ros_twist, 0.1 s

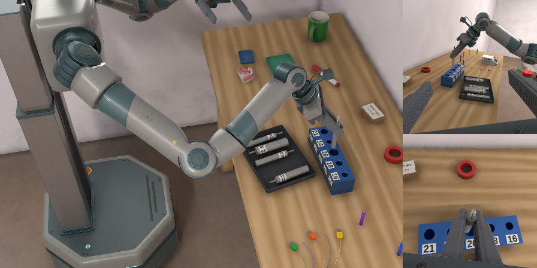R 800 -403 151, 58 -12 -80, -21 -98 0, 13. L 572 82 260, 26 -96 -10, -92 -28 27, 128. Camera 280 -1505 1366, 7 69 -72, 99 -15 -5

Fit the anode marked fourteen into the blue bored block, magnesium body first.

right_twist: {linear: {x: -0.003, y: 0.069, z: -0.022}, angular: {x: 0.00, y: 0.00, z: 0.00}}
right_gripper: {position: 0.000}
left_twist: {linear: {x: 0.000, y: 0.000, z: 0.000}, angular: {x: 0.00, y: 0.00, z: 0.00}}
left_gripper: {position: 0.128}
